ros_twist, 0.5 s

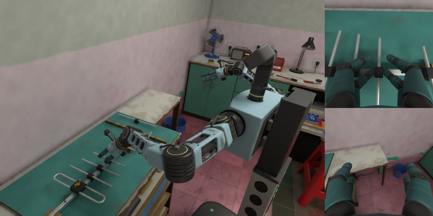R 503 -402 291, 87 0 -50, 0 -100 0, 112, tips 19 -66 131, 19 66 131, -19 66 131, -19 -66 131. L 492 474 91, 61 16 -78, 27 -96 0, 31, tips 19 24 131, 19 -23 131, -19 -15 130, -19 15 130. Base. Camera -201 963 804, 55 -69 -47, -75 -65 9

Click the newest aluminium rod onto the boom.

right_twist: {linear: {x: 0.000, y: 0.000, z: 0.000}, angular: {x: 0.00, y: 0.00, z: 0.00}}
right_gripper: {position: 0.112}
right_thumb: {thumb_x: 0.000, thumb_y: 0.000, thumb_z: 0.000}
right_index: {index_x: 0.000, index_y: 0.000, index_z: 0.000}
right_middle: {middle_x: 0.000, middle_y: 0.000, middle_z: 0.000}
right_ring: {ring_x: 0.000, ring_y: 0.000, ring_z: 0.000}
left_twist: {linear: {x: 0.000, y: 0.001, z: -0.005}, angular: {x: 0.00, y: 0.00, z: 0.00}}
left_gripper: {position: 0.036}
left_thumb: {thumb_x: 0.000, thumb_y: 0.004, thumb_z: 0.000}
left_index: {index_x: 0.000, index_y: -0.007, index_z: 0.000}
left_middle: {middle_x: 0.000, middle_y: -0.039, middle_z: 0.014}
left_ring: {ring_x: 0.000, ring_y: 0.038, ring_z: 0.014}
cmd_vel: {linear: {x: 0.000, y: 0.000}, angular: {z: 0.000}}
